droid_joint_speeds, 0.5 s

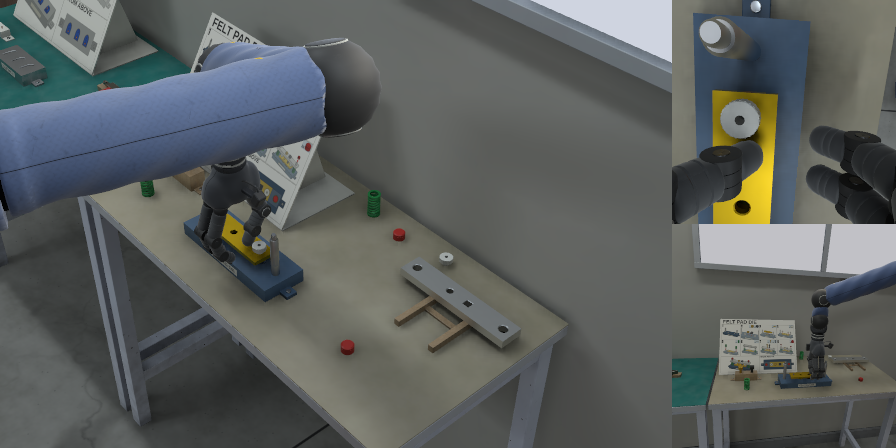R joints 91 43 -115 100 -66 -4 -10, 743 -291 71, 0 -1 -100, -92 40 0, 31, tips 0 -26 176, 15 27 178, -15 28 178. Torso joints 810. Base. Camera -421 -1037 1221, 71 33 -63, 42 -91 0

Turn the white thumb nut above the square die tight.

[0.01, 0.13, -0.01, 0.04, 0.00, -0.02, -0.09, 0.84, 0.000, 0.000, 0.000, 0.000, 0.000, 0.000, 0.000, 0.000, 0.000, 0.000, 0.000, 0.000, 0.001]
